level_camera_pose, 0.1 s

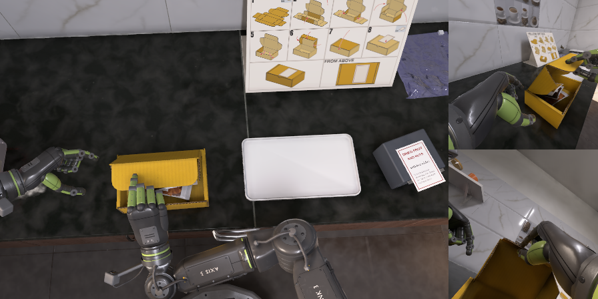R -182 815 211, -20 21 96, -4 -98 20, 0, tips 15 42 123, 16 56 125, 6 45 63, -10 43 56, -22 42 51. L -316 883 247, 69 72 -4, -36 29 -89, 45, tips 15 -5 124, 15 -88 126, 6 -44 74, -10 -40 66, -22 -40 59. Base. Camera 1842, 1 94 33, 100 -1 0
R455704303480521596496402520000t500500500i500500500m500500500r500500500l500500500 L421721312569572496464529411045t500500500i500500500m500500500r500500500l500500500 B500500500

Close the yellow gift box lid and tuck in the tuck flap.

R455705303481522596496402521001t502511496i503484493 L421721313572568491472517406046l500500499
